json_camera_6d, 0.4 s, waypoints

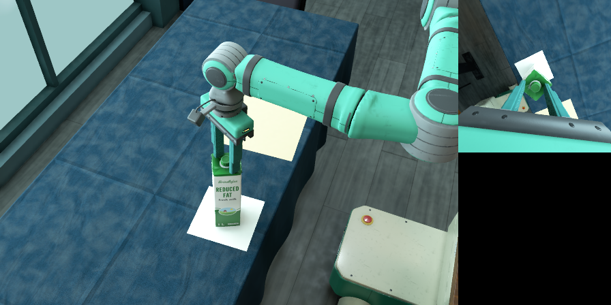R -6 17 1120, 0 66 75, -60 -60 53, 50. Camera 1839, 0 -66 -75
{"arm": {"position": [-0.006, 0.017, 1.120], "rotation": [-0.799, 0.450, -0.400, -0.602, -0.599, 0.529], "gripper": 0.050}}

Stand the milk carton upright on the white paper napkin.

{"arm": {"position": [-0.006, 0.012, 1.115], "rotation": [-0.798, 0.451, -0.400, -0.603, -0.599, 0.527], "gripper": 0.050}}
